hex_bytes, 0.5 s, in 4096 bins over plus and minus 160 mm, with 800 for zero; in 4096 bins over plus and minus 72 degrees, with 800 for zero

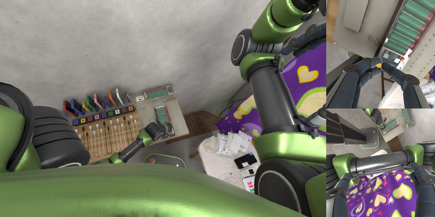R 244 192 140, 0 100 0, 17 0 99, 126, tips 0 -75 146, 12 74 147, -12 74 147. L 11 896 213, -1 100 0, 82 1 58, 0, tips 0 10 145, 12 -9 146, -12 -6 146. Base. Head 10 66. Camera 1814, 0 91 41, 100 0 0

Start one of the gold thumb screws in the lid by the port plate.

8008008008008008000008008008008008008008008008007FD80686F800800800FFF800800800800800800800800800800800800800800
